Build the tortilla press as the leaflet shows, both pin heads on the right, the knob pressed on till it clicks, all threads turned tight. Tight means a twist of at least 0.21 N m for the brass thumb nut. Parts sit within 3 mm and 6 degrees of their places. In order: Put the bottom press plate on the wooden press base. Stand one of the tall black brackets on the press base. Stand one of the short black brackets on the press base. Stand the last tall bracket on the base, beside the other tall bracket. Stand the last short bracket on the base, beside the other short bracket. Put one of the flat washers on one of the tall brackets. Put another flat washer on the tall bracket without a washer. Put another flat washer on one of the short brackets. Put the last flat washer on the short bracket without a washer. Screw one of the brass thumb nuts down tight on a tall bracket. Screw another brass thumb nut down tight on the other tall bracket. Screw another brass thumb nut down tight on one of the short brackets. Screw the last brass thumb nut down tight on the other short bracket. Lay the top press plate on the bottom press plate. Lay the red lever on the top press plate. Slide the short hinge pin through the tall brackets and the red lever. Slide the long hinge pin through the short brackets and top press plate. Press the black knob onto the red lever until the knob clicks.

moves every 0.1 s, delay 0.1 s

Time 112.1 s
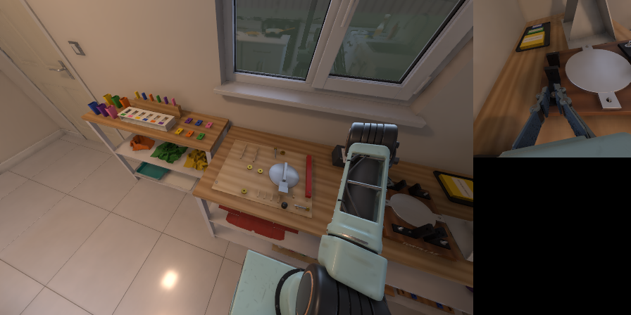C548 R689666361579559484481499402014e583567328

R500504500
hold
hold
R500500500501500501510
R500500500500500501507
R500500499500500500500
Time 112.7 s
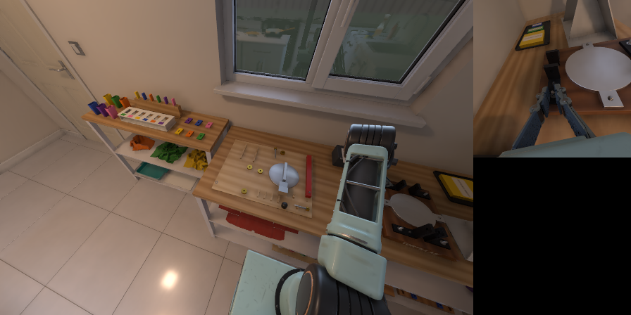C548 R689667362579560485481500402014e584568328

hold
R500499500
R500492500
R498484500500501500500
R486477500500507502500
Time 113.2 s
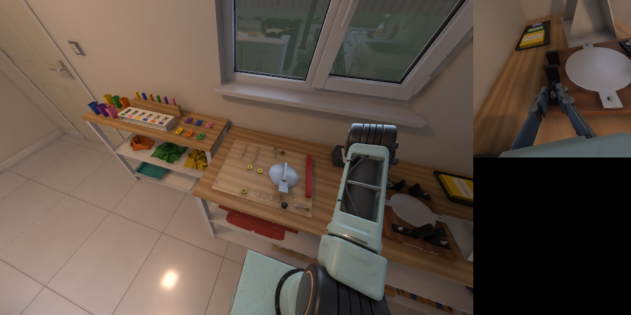C548 R689666361579560485481500402021e583567328

R472476501501513505500
R458481502502518507500
R448489500503521508500
R444494501504522508500
R444496501504522508500
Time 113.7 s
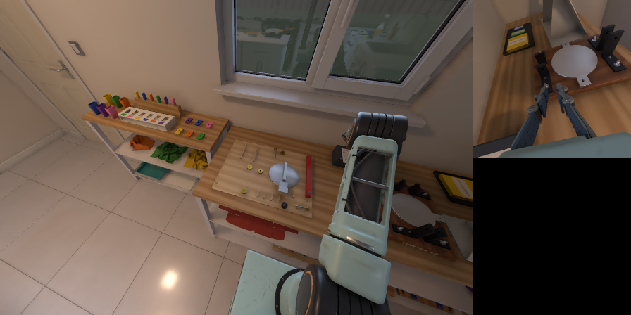C548 R672656362567567469458500409021e580559327

R442498502504523507500
R443500501504523506500
R443502501504523506500
R444503502505523505500
R443503502505523504500
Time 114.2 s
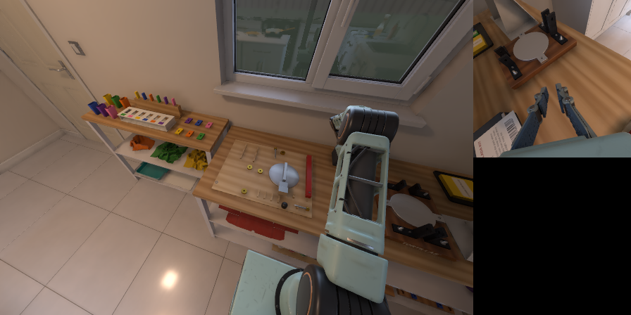C548 R642655363542577452425500434021e575558329

R442503502504523504500
R443504501504522503500
R444504501503523502500
R443503502503523502500
R443503502502523502500
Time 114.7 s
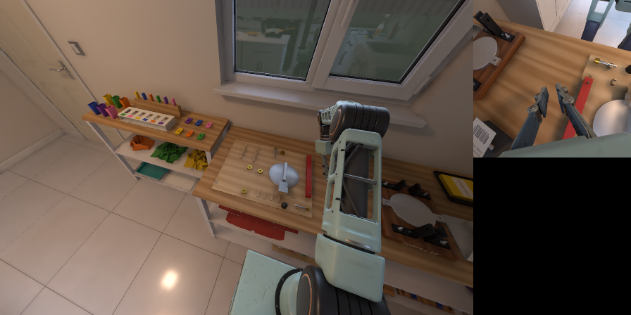C548 R614657364520583447406501466021e569556330

R443503502501522501500
R444503502501522501500
R444503502500522501500
R445503501499522501500
R444503502499522501500
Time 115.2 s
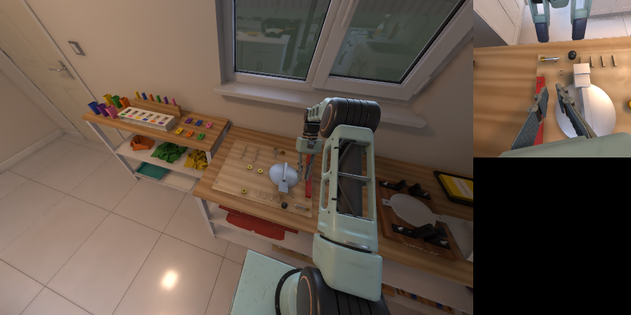C548 R583658365496585447400500507021e563553331

R445503502498522501500
R444503502497522502500
R444503502497522503500
R445502502496522503500
R446502502496522503500
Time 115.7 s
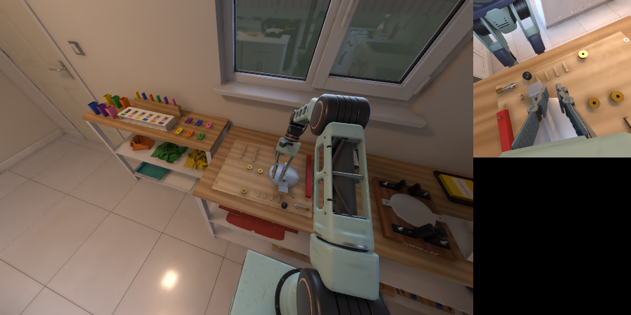C548 R549660367471582451414500551021e557551331

R445503503496522504500
R445503503496522506500
R444504502496522506500
R445504502496522506500
R445504502496522508500
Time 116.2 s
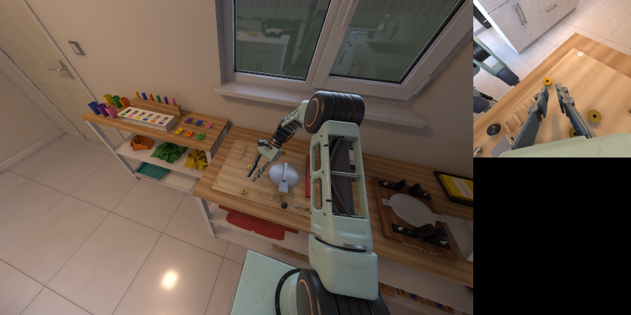C548 R522661368448576460439500579021e553549331

R446505503497522508500
R449507503498521508500
R452507503499520508500
R461508502499517507500
R471509501500513505500
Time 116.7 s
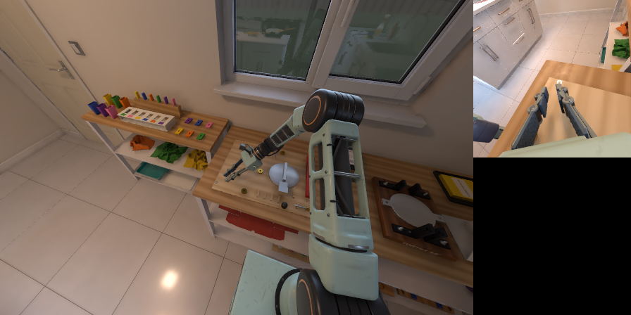C548 R489665370425564483479500598021e553549331

R482509501500509503500
R491508501500506502500
R497505501
hold
hold
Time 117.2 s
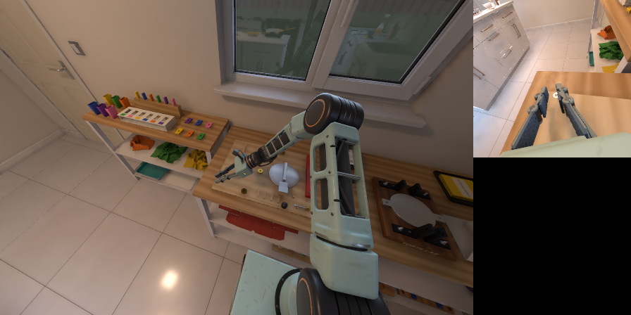C548 R480669371420559495494500600021e555553332

hold
B500502500
B500506500
B500508500
R499500500 B500506500
hold
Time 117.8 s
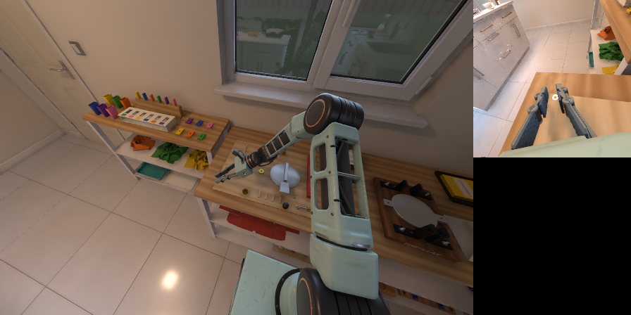C548 R480669371420559495494500600021e554553332

hold
hold
hold
hold
R501500500
hold
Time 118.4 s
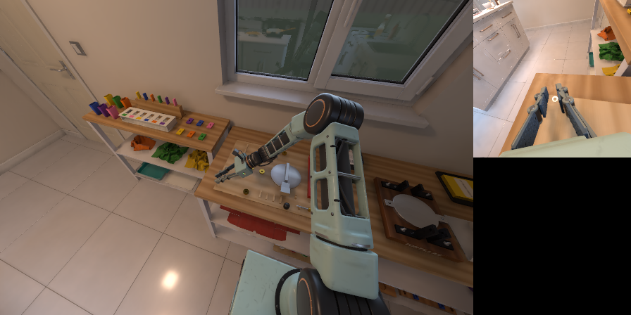C548 R480669371420559495494500600021e555553332

hold
hold
R500505500
R499510499
R499513499
R500512500
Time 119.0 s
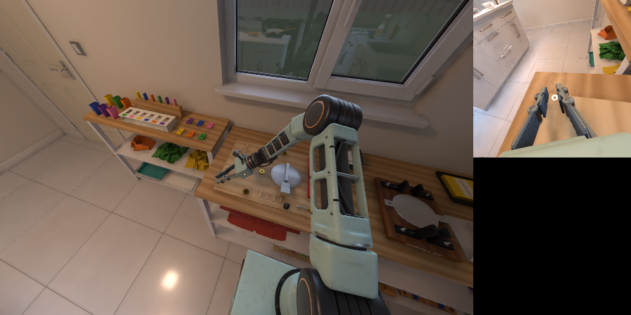C548 R480671371420559495494500600021e555554333

R500509500
R500506500
R500504500
hold
hold
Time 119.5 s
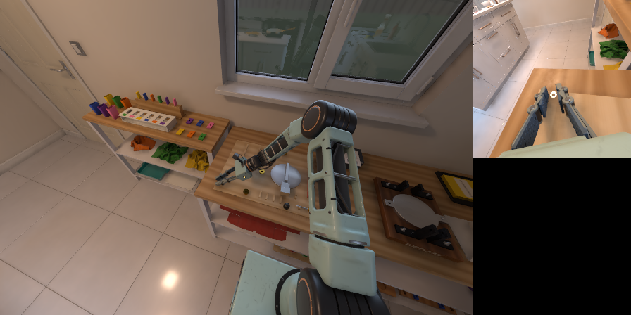C548 R480675371419559495494500600021e555558335

R500501500500501500490
R500501500500501500490
R500501500500500500490
hold
hold
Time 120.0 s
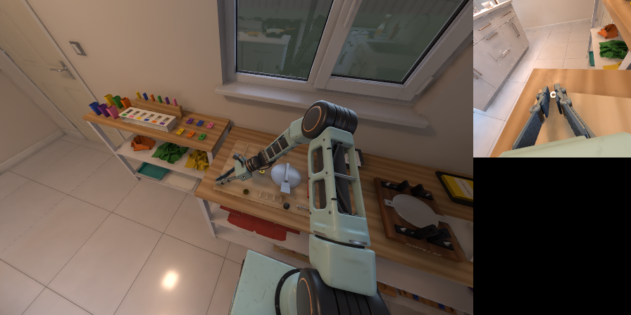C548 R480675371419559495494500600014e556558334

R500499501
R500496501500500500496
R500492500500500500509
R500490499
R500493500
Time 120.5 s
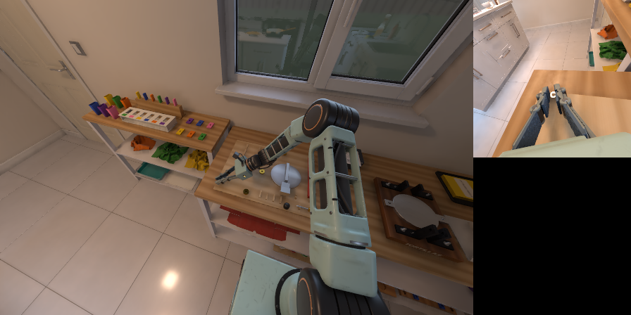C548 R480673371419559496494500600014e556557334

hold
hold
hold
R505493499500502500500
R513486498500505500500
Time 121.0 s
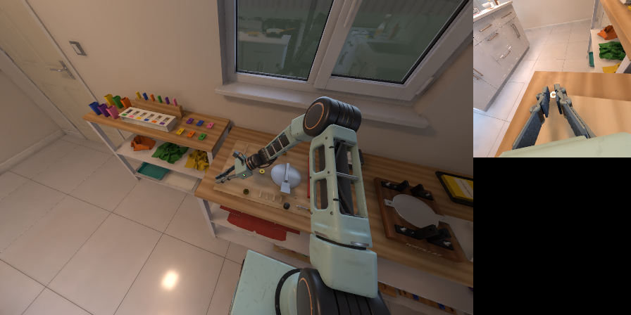C548 R480672371419559496495500600014e556555333

R527483498500508500500
R540484497500511500500
R549486496500513500500
R553489495500513500500
R553492495500513500500
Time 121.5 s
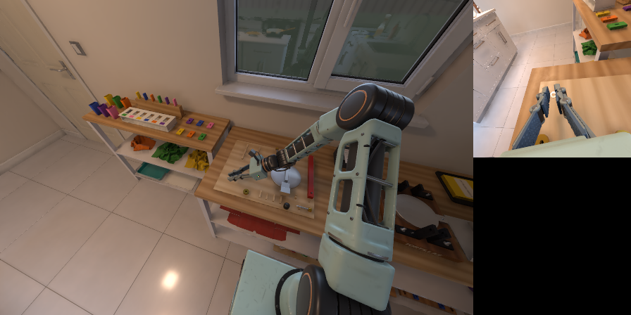C548 R500663369420559512515499599014e568544325

R553493495499513500500
R553494495499513500500
R555495495500513500500
R554496495500513501500
R553496495500513501500
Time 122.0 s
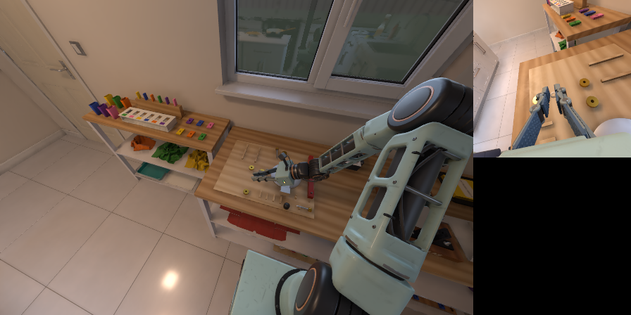C548 R530660366426559532539500592014e583537312

R554496496500513500500
R555497496500513499500
R553498495500513500500
R554497495500514500500
R555497495500514500500
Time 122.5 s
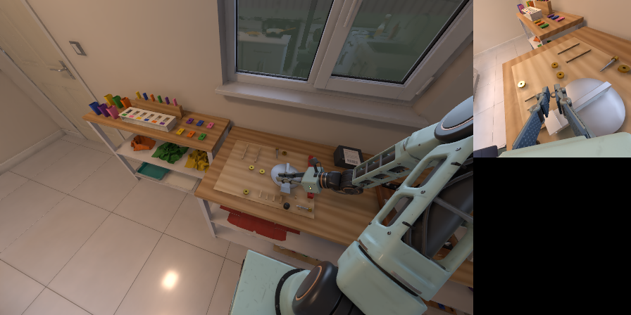C548 R559658362436559549561500579014e594534300

R555497495500514500500
R554498496500513500500
R555498495500514500500
R554498495500514500500
R554497495500514500500
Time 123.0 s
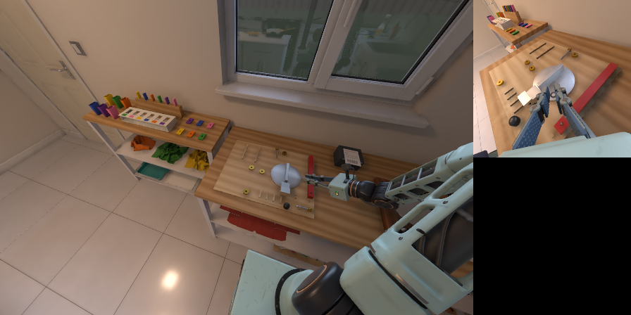C548 R589656359451559564580500561014e601534290

R555497495500514500500
R555497495500514499500
R555497495500514499500
R555497495500514500500
R554498495500514500500
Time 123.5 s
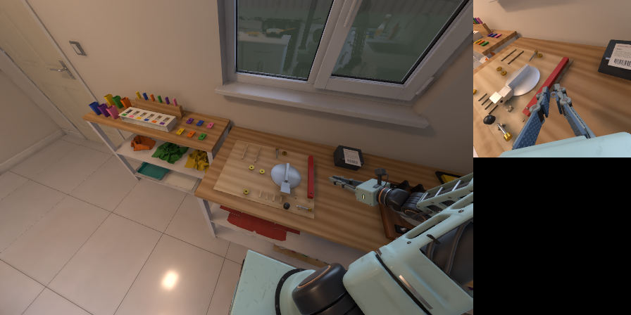C548 R617655356467559574591500540014e606535283

R555498495500514500500
R555497495500514500500
R555497494500514499500
R554497494500514499500
R554497495500514500500e506508499
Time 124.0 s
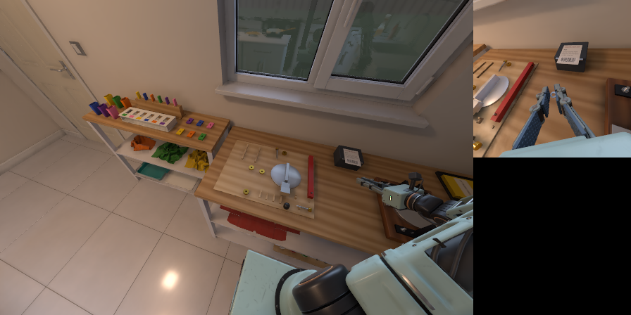C548 R647653353487559580599500516014e611539279

R555497495500514500500
R554498495500514499500
R555498494500514499500
R555498494500515499500
R555498495500515499500
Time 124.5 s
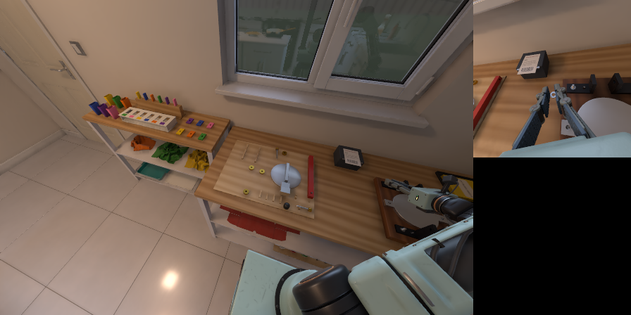C548 R680652349510559580599500488014e615545278

R556499494500515499500
R555500494500514500500
R555500494500514500500
R555500494500514499500
R552502495500514499500
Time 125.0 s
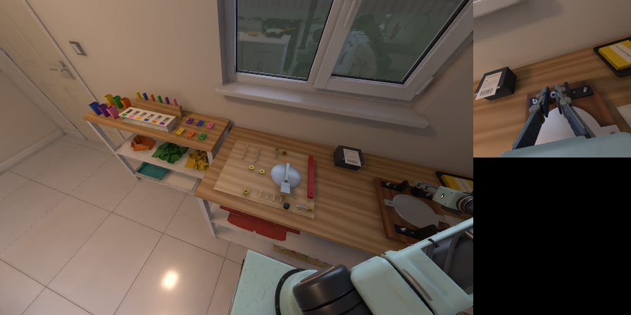C548 R707651346528559576594501465014e621555279

R546504495500513499500
R538506496500511499500
R526509497500508499500
R514511499500505499500
R506511500
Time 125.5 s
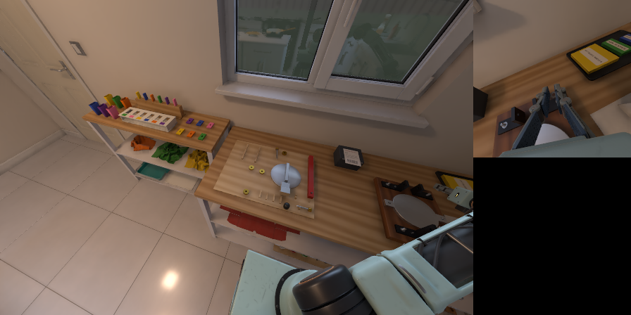C548 R730655343543559568584500446014e625569280

R502509500
R500506500
hold
hold
R498507501
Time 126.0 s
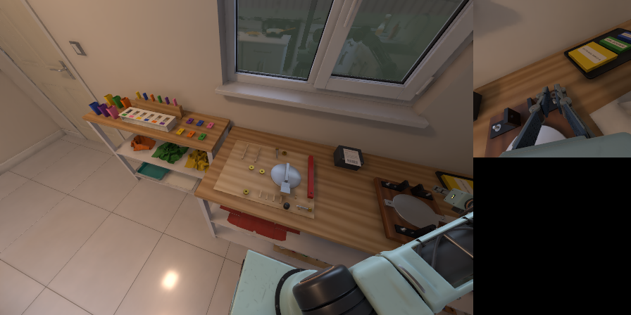C548 R731658343545559567584500445014e626572280

R497514501
R497515501501500500500
R498512500
R499511500
R500510501
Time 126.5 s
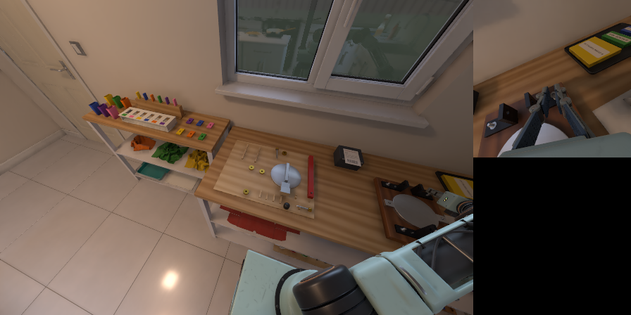C548 R730664344544559568584500445014e626576280

R500508500
R500507500
R500504500
hold
hold
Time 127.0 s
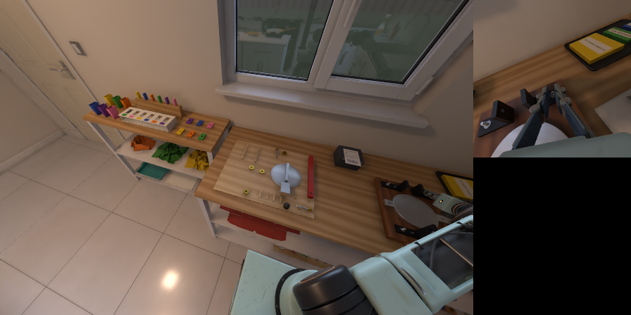C548 R730668344544559568584500445014e627579280

R500500500500500500510
R500500500500500500507
hold
hold
R500499500
R500492500
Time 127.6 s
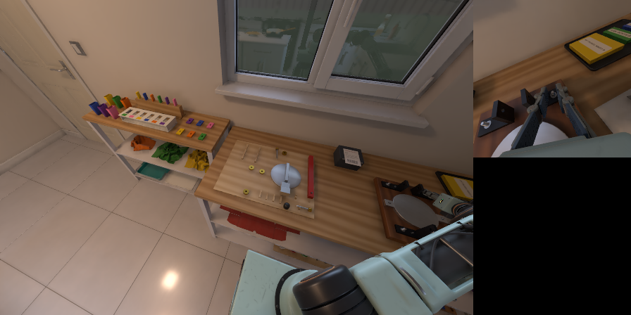C548 R730668344544559568584500445021e627579280

R500482500500499500500
R498469501499492500500
R492464502497484501521
R474471506495476502500
R455482511493470502500
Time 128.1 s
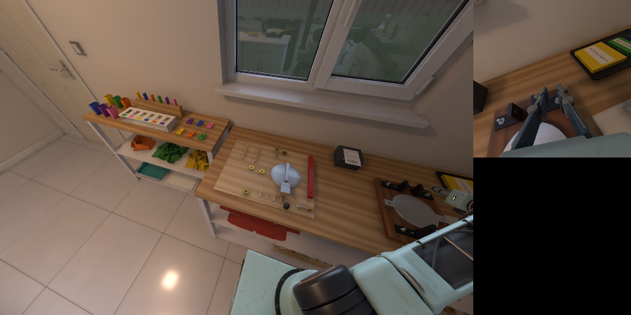C548 R729656344536560571589499455021e626574279

R446492513493468502500
R444497513493467501500e498508509
R443502512493467500500e498511513
R444503513494467500500e496514514
R443504513494467499500e495513517
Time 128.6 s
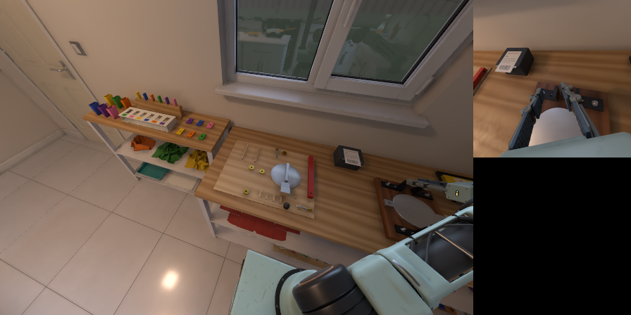C548 R702651351492570571599499512042e625574283

R443504513494467498500
R442504513494466497500
R444503512495467496500
R444504512495467496500
R444503513495467495500
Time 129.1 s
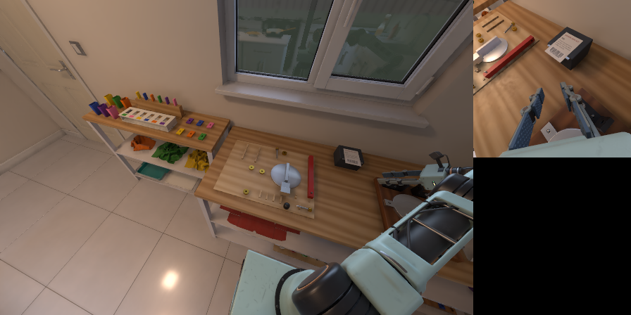C548 R671652357459579546574499567042e620576294

R445503513496468495500
R444503512497467495500
R446503511498467494500
R446503512499468493500
R445503512499468493500
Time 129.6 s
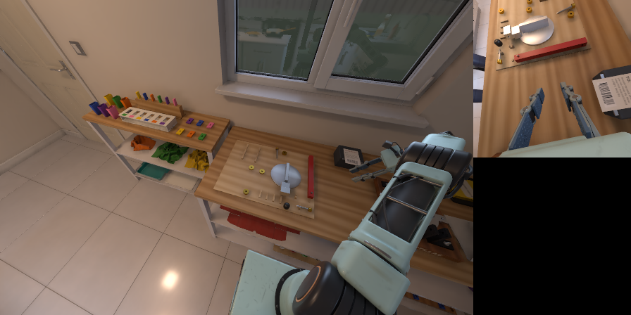C548 R641654364450586511521499598042e605567311

R446503512500468494500
R446503513501467494500e454481523
R447502512501468494500
R447502512502468494500
R447502512503468494500
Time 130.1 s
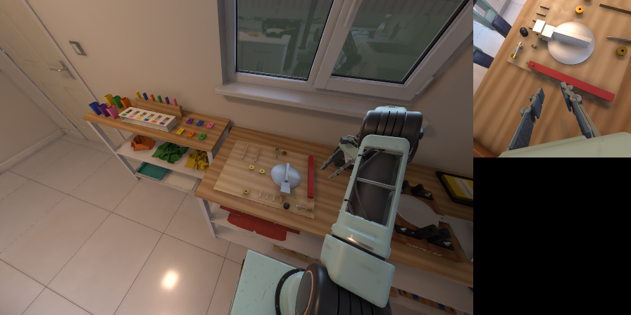C548 R612656371463592485461499592042e581555324

R447502513504468495500
R447503513505468495500
R447503513506468496500
R447502513506469497500
R447502513506469498500
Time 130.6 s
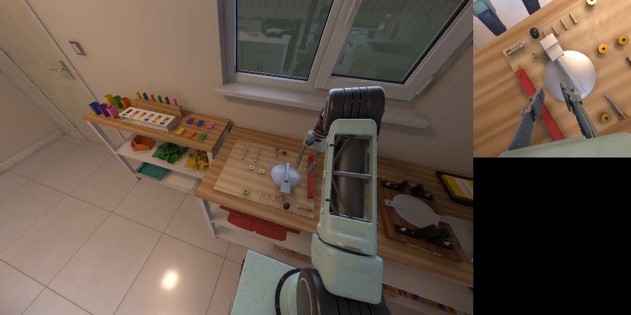C548 R583657378486596477415500552042e558544327

R447502513506468498500
R447503513507468499500
R447503513507469500500
R448503513507469501500e474494496
R447503514507468501500
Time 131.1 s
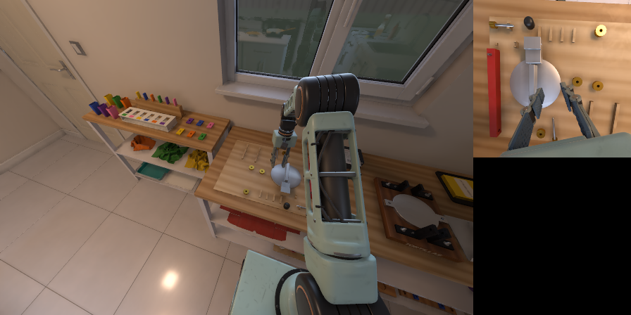C548 R554659386501599485400500494042e541538325

R448504513506470502500
R452506511505472503500
R463509509504476503500
R473511507504481503500
R486511504503488502500
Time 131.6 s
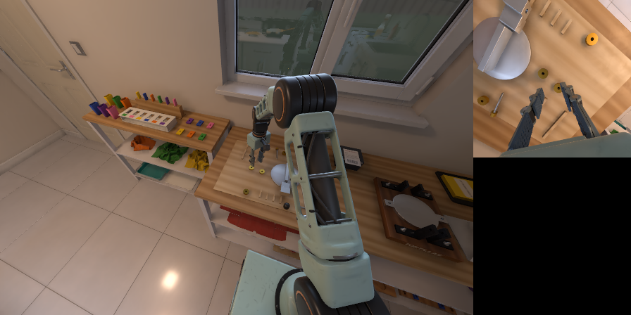C548 R528662393502600497419500442042e531539325

R496510501502492502500
R500507500
hold
hold
hold
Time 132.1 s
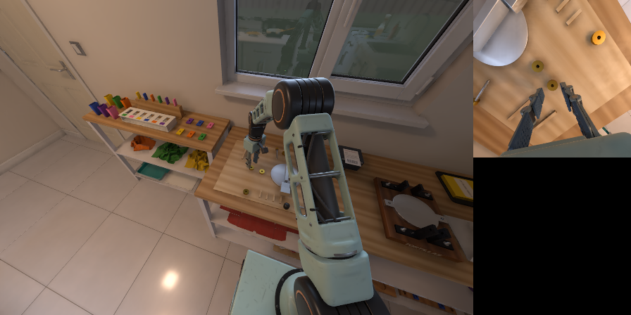C548 R524666394500600500427500431042e532540326

R501505499500496499500
R500511498500493499500
R499514498499493500500
R500514500500495500500
R500513500500497500500
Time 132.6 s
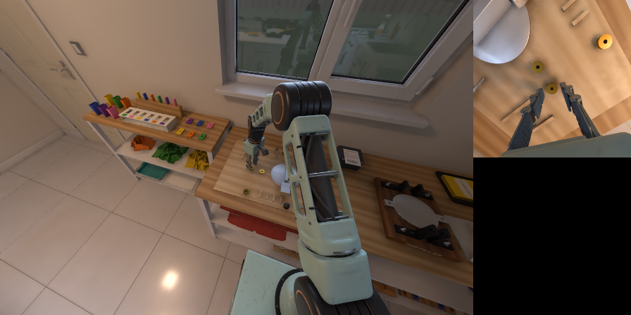C548 R524671393500600499433500425042e532542327

R500511499
R500506500
hold
hold
R500500500500500500478
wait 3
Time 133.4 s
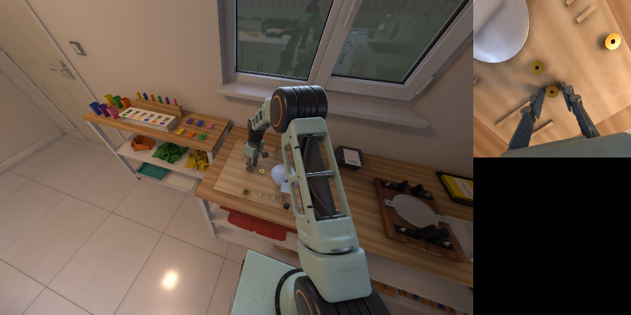C548 R524675393500600499435500424042e532545329

hold
hold
hold
hold
hold
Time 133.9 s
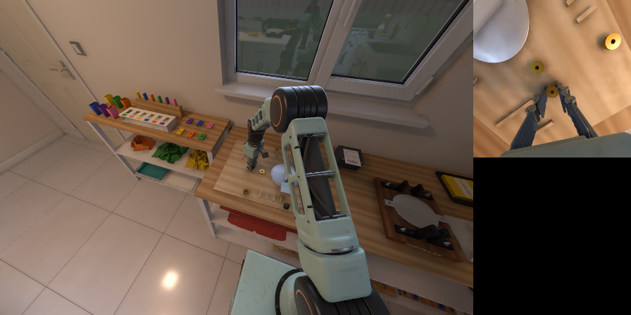C548 R524675393500600499435500424027e532545329

R500499500500500500492
hold
hold
hold
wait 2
R501492499500499500500
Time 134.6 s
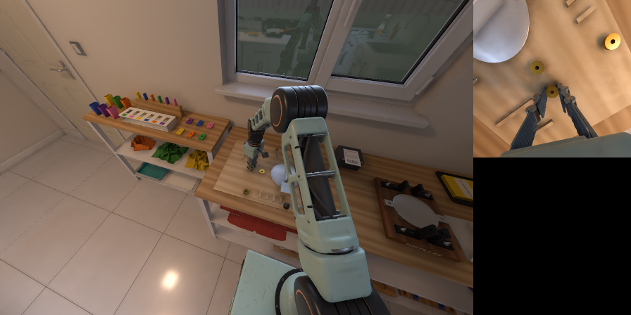C548 R524675393500600499435500424026e532545329

R505483497500498500500
R517477490500496500500
R530476484500494500500
R540479478500492500500
R544484475499491500500
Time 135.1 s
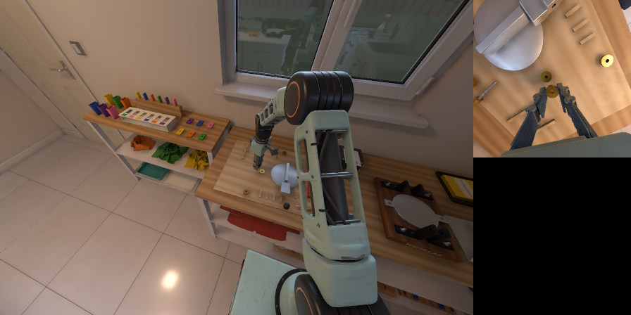C548 R533665388500600500441500420026e537537324

R545488474499491500500
R547490474499491500500
R548492474500491500500
R547493474500491499500
R546494474499491499500
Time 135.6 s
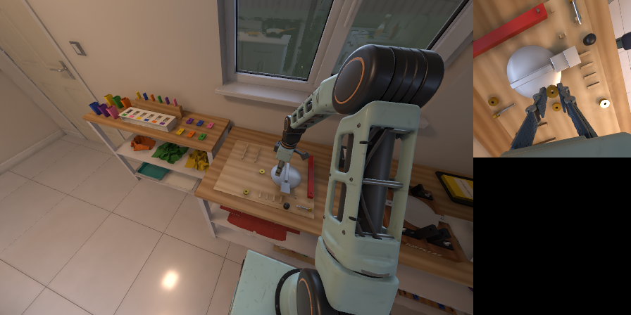C548 R559659373500600500455500411026e552526314

R547495474499491499500e521491483
R547495474500492500500e521492483
R547495474500492500500
R547495473499491499500
R547495473499491499500
